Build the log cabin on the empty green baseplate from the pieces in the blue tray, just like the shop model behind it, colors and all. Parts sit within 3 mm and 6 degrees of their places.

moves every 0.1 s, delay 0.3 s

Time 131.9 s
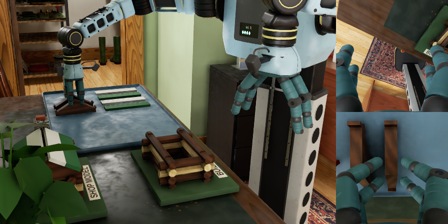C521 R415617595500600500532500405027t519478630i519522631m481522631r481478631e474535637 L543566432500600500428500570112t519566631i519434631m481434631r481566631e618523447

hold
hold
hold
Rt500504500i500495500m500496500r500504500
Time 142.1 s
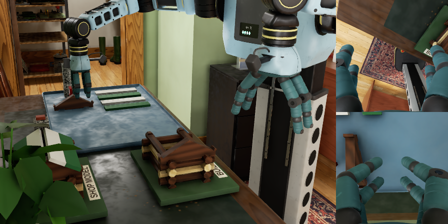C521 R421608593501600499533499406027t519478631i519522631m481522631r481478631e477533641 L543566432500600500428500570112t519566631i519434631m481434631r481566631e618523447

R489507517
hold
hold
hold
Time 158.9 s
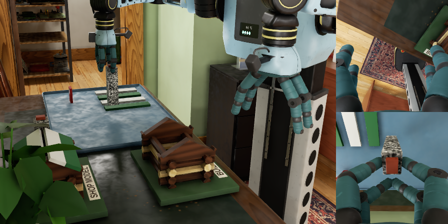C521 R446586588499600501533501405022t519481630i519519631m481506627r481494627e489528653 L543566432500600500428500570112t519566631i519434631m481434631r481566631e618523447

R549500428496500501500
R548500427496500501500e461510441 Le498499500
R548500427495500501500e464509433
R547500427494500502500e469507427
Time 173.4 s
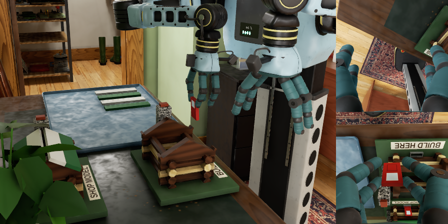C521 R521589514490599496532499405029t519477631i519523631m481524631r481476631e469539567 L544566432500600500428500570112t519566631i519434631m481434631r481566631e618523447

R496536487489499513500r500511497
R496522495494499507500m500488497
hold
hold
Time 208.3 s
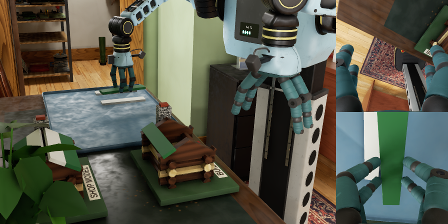C521 R456608612500600500551500414032t519476631i519524631m481523631r481475631e505520660 L543566432500600500428500570112t519566631i519434631m481434631r481566631e618523447

R528472423499473500500
R529471424499472501500
R532471426499471502500
R534472427499471502500e448521438
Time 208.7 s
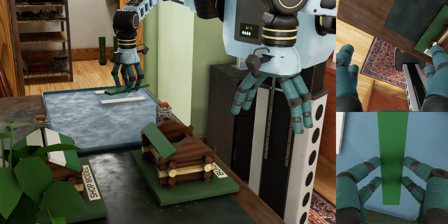C521 R463600587500600500573500431032t519476631i519524631m481523631r481475631e492525654 L543566432500600500428500570112t519566631i519434631m481434631r481566631e618523447

R538473428499471503500e452516428
R540475429498471505500e459514419
R544478430498472507500e466509412
R548481431498473509500
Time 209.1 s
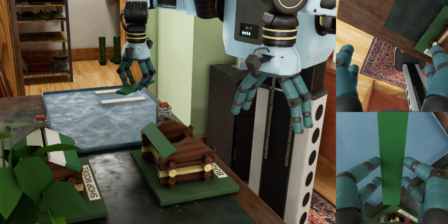C521 R473590562498600500591501457032t519476631i519524631m481523631r481475631e475533639 L543566432500600500428500570112t519566631i519434631m481434631r481566631e618523447

R551486432498474512500
R554491433498475515500
R556497433497477518500e510485395
R557505434497479520500e525471396 Le499498500
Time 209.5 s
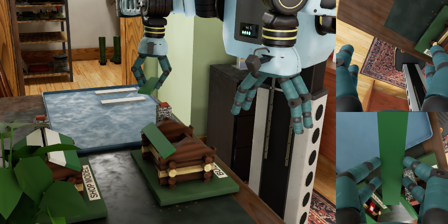C521 R486582539492600498599508488032t519476631i519524631m481523631r481475631e463537612 L543566432500600500428500570112t519566631i519434631m481434631r481566631e618523447

R555515436497482522500e538472400
R551526439497484522500e547484410
R539537447497487519500e548499428
R527543456497491515500
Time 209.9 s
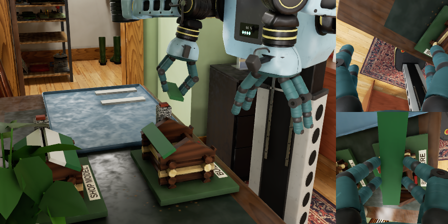C521 R502580517475597492596526513032t519476631i519524631m481523631r481475631e464534577 L543566432500600500428500570112t519566631i519434631m481434631r481566631e618523447

R512541471498494509500
R502533484
R497521494
hold
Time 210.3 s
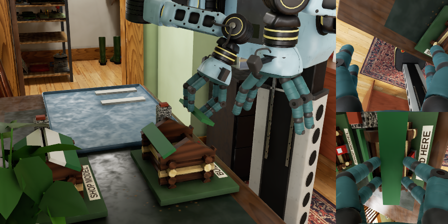C521 R516590498456589486584546527032t519476631i519524631m481523631r481475631e479532551 L544566431500600500428500570112t519566631i519434631m481434631r481566631e618523447

R499505500499500500500
R500502501
hold
hold
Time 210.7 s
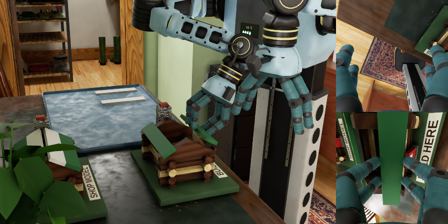C521 R516598494453587484582550529032t519476631i519524631m481523631r481475631e483535548 L544566432500600500428500570112t519566631i519434631m481434631r481566631e618523447

hold
hold
R499501503
hold
hold
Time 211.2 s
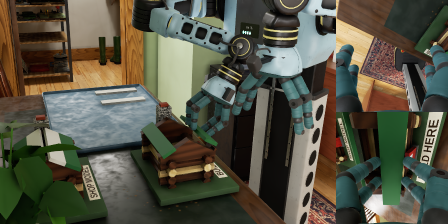C521 R516598494453587483582550528032t519476631i519524631m481523631r481475631e483535548 L544566432500600500428500570112t519566631i519434631m481434631r481566631e618523447

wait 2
R498503501501499500500
R497506500502498500500
R496508500
R497508500
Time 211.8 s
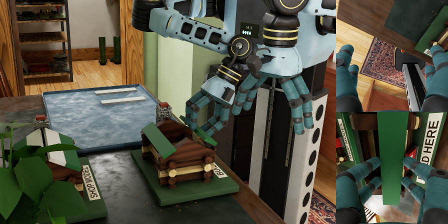C521 R516598494453587483582550528032t519476631i519524631m481523631r481475631e482535548 L544566432500600500428500570112t519566631i519434631m481434631r481566631e618523447

R498507501
R500505501
hold
hold
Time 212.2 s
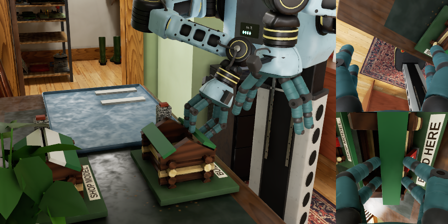C521 R515600494453587484581549531032t519476631i519524631m481523631r481475631e482536548 L544566432500600500428500570112t519566631i519434631m481434631r481566631e618523447

hold
Rt500503499i500495499m500496499r500503499
Rt500501500i500498500m500499500r500501500
Rt500499500i500501500m500501500r500499500
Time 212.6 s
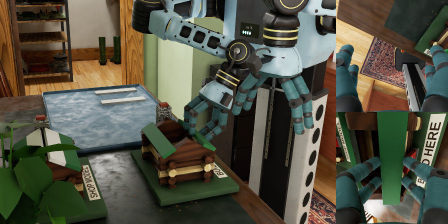C521 R515601494453587484581550531032t519476631i519524631m481523631r481474631e482536548 L544566432500600500428500570112t519566631i519434631m481434631r481566631e618523447

Rt500497500i500503500m500503500r500497500
Rt500495500i500505500m500505500r500495500
Rt500495500i500505500m500505500r500495500
Rt500497500r500498500
Ri500501500
R501500502
R504493503
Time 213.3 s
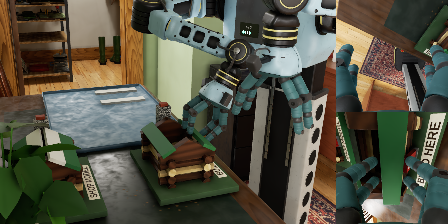C521 R515601494453587484581549531043t519470631i519530632m481529631r481470631e482536548 L544566432500600500428500570112t519566631i519434631m481434631r481566631e618523447

R506484506500500498500
R501467514501504491500
R491454524502508482500
R475452538503515474500
R461459550504520470500
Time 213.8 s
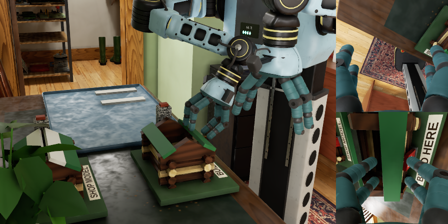C521 R516598495454587484582549531044t519470631i519530632m481530631r481470631e482535548 L544566432500600500428500570112t519566631i519434631m481434631r481566631e618523447

R452472559503524472500
R448484565503526477500e466502594
R449496568503527483500e477502596
R451504570502527488500e489499596
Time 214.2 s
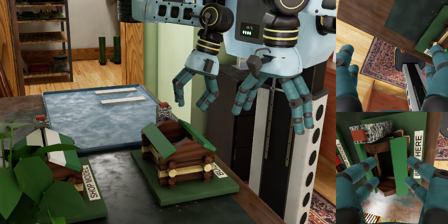C521 R509584506478597492596523517044t519470631i519530632m481530631r481470631e471532563 L544566432500600500428500570112t519566631i519434631m481434631r481566631e618523447

R453511572502527492500e500500595
R455515573502527494500
R457519573502527496500
R460522574502527498500
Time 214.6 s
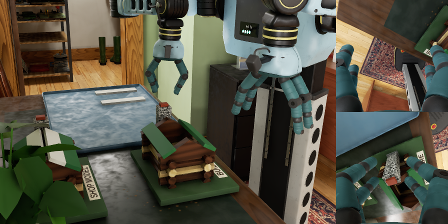C521 R493582528496600497599504489044t519470631i519530632m481530631r481470631e461534593 L544566432500600500428500570112t519566631i519434631m481434631r481566631e618523447

R462525574501526499500
R464527575501526500500
R465528575501525500500
R468529575501525500500
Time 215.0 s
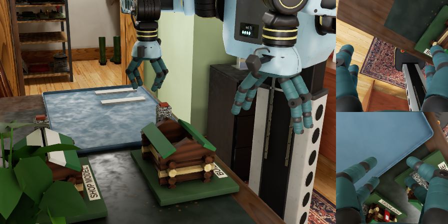C521 R479588551500600499592500460044t519470631i519530632m481530631r481470631e467534624 L543566432500600500428500570112t519566631i519434631m481434631r481566631e618523447

R469530576501525500500
R472530576501525501500e550487537
R474530576501524501500e547489530
R477531576501523501500e543491524
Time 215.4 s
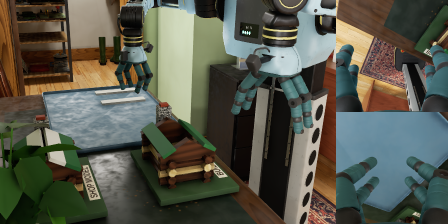C521 R468597574501600499577499436044t519470631i519530632m481530631r481470631e482530647 L543566432500600500428500570112t519566631i519434631m481434631r481566631e618523447

R479532577501523500500
R482532577501522500500
R486531572501520501500
R491529564501518501500
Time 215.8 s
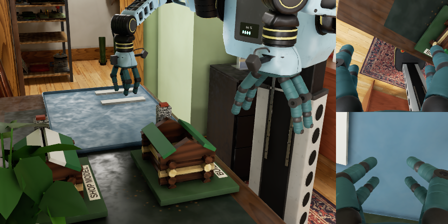C521 R459606599500600499558499418044t519470631i519530632m481530631r481470631e498526658 L543566432500600500428500570112t519566631i519434631m481434631r481566631e618523447

R495525548501513501500
R498520532501508501500e508501503
R500513516
R501506507500502500500
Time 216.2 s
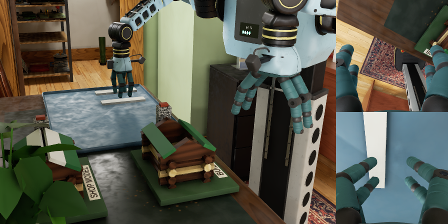C521 R455616621500600499538499407044t519470631i519530632m481530631r481470631e506523661 L543566432500600500428500570112t519566631i519434631m481434631r481566631e618523447

hold
R501501501
hold
hold
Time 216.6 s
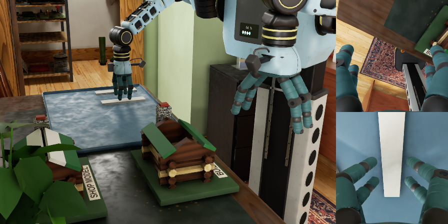C521 R454620627500600499533499406044t519470631i519530632m481530631r481470631e508524662 L543566432500600500428500570112t519566631i519434631m481434631r481566631e618523447

R502506500501500501500
R503510500
R503514500
R502515500
R501511500
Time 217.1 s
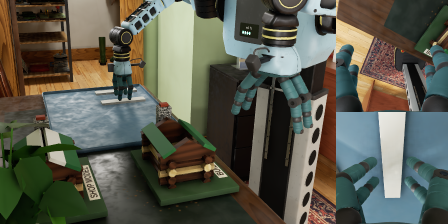C521 R454621627500600500533500406044t519470631i519530632m481530631r481470631e508524662 L543566432500600500428500570112t519566631i519434631m481434631r481566631e618523447

hold
R501503500
hold
hold
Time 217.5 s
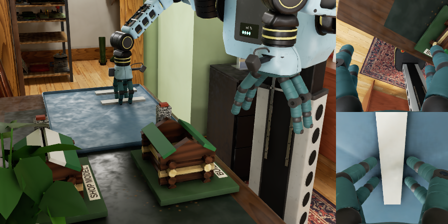C521 R455625627500600500533500406044t519470631i519530631m481530631r481470631e505525661 L543566432500600500428500570112t519566631i519434631m481434631r481566631e618523447

Rt500506500i500495500m500495500r500506500
hold
Rm500495500
Rt500506500i500494500m500495500r500506500
Rm500495500r500505500
Rt500501500m500499500r500502500
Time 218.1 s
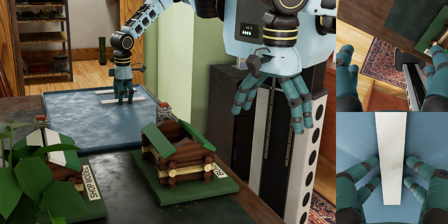C521 R455625627500600500533500405039t519473631i519529631m481527631r481473632e505525661 L544566432500600500428500570112t519566631i519434631m481434631r481566631e618523447

Ri500493499r500501499
hold
hold
hold
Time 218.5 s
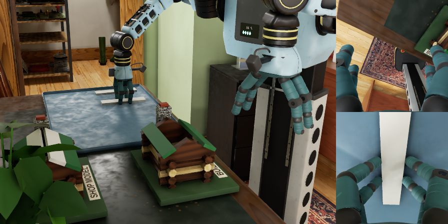C521 R455625627500600500533500405035t519477632i519528632m481525632r481475632e505525661 L544566432500600500428500570112t519566631i519434631m481434631r481566631e618523447

Rt500504499i500495499m500495499r500505499
Rt500505499i500494499m500493499r500506499
hold
Rm500493498
Rt500503499
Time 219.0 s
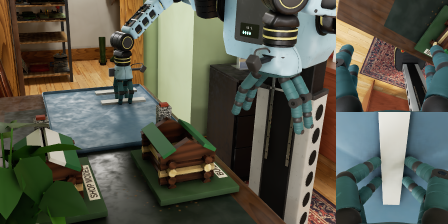C521 R455625627500600500533500405034t519476631i519527631m481525631r481475631e505525661 L544566432500600500428500570112t519566631i519434631m481434631r481566631e618523447

hold
hold
R500493500
R500484496500498500500
R503472478500493500500
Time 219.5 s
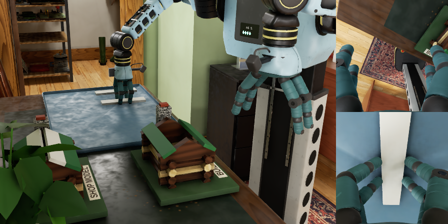C521 R455625627500600500533500406033t519478631i519527631m481524631r481476631e505525661 L544566432500600500428500570112t519566631i519434631m481434631r481566631e618523447

R507464458500486500500e501498500
R512462439500481500500e493501498
R516463428500479500500e482505493
R520466423500478499500e471508488
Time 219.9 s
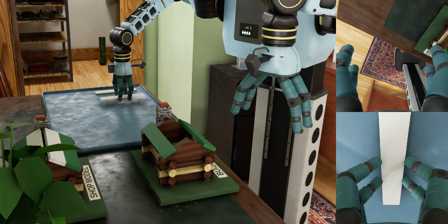C521 R455619624500600500536500407032t519477631i519526631m481524631r481476631e507524661 L543566432500600500428500570112t519566631i519434631m481434631r481566631e618523447

R523468421500478499500e462511482
R524469420500478499500e454514475
R525470420500478499500
R527471420500478498500
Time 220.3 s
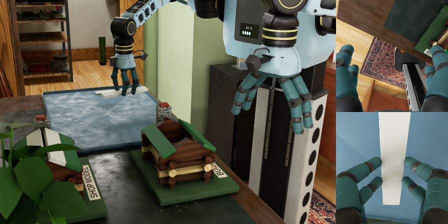C521 R460607601500600501557500418032t519477631i519526631m481524631r481476631e502525660 L543566432500600500428500570112t519566631i519434631m481434631r481566631e618523447

R527472420500478497500
R528473420500478497500
R528473420500478497500
R529474420499478496500
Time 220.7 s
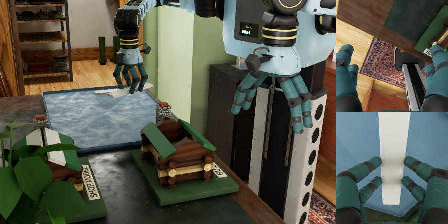C521 R467597575501600502575500434032t519477631i519526631m481524631r481476631e486529650 L543566432500600500428500570112t519566631i519434631m481434631r481566631e618523447

R529474420499478496500e465504413
R530475420499477495500e474499412
R530476420499477495500e484494410
R530477419499476494500
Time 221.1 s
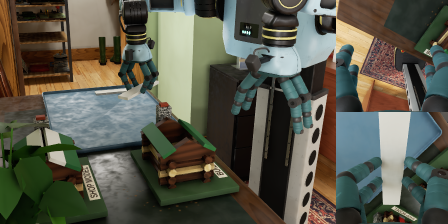C521 R476588549505600503589497454032t519477631i519526631m481524631r481476631e468534627 L543566432500600500428500570112t519566631i519434631m481434631r481566631e618523447

R530479419498475492500
R531482418498473491500
R530486419497472489500
R527496424497471488500
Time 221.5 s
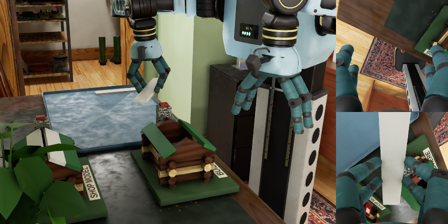C521 R485580523510599505597491478032t519477631i519526631m481524631r481476631e461534598 L543566432500600500428500570112t519566631i519434631m481434631r481566631e618524447

R523509433496471487500
R515529453496475488500
R507544474496481490500e518519474
R500546490497489494500e509517490
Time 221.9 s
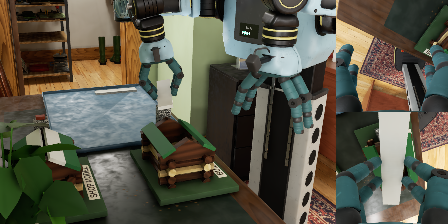C521 R494576497520598509597479510032t519477631i519526631m481524631r481476631e467534570 L544566432500600500428500570112t519566631i519434631m481434631r481566631e618523447

R497538499
R497525502498498499500
hold
hold
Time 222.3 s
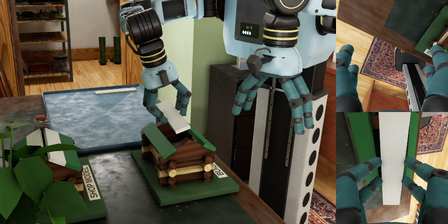C521 R497588487529595511590469530032t519477631i519526631m481524631r481476631e474539558 L544566432500600500428500570112t519566631i519434631m481434631r481566631e618523447

hold
hold
hold
R499503502499499500500
